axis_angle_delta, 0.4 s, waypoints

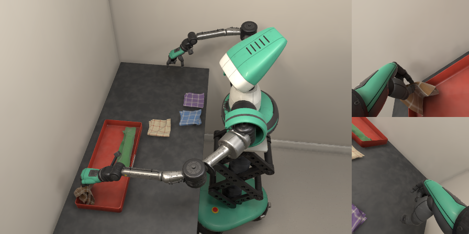R 421 -423 1021, 0 1 -100, 98 17 0, 47, tips 15 4 124, 15 89 125, 6 43 74, -10 40 66, -21 39 59. L 731 422 978, 37 0 -93, -93 0 -37, 0, tips 14 -39 123, 17 -55 124, 7 -45 63, -11 -43 56, -22 -42 51. Base. Camera 229 1108 2229, 8 -67 -74, -99 -12 0

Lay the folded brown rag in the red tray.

right position: 0.0 0.0 0.0; gripper: 4.7; thumb: 0.0 0.0 0.0; index: 0.0 0.0 0.0; middle: 0.0 0.0 -0.1; ring: 0.0 0.0 0.0; little: 0.0 0.0 0.0
left position: -6.0 0.0 -5.0; rotation: -0.19 0.97 -0.12 0.5; thumb: 0.2 -1.1 -0.4; index: 0.1 1.0 -0.4; middle: 0.0 0.0 0.0; ring: 0.0 0.0 0.0; little: 0.0 0.0 0.0
base: 0.0 0.0 0.0
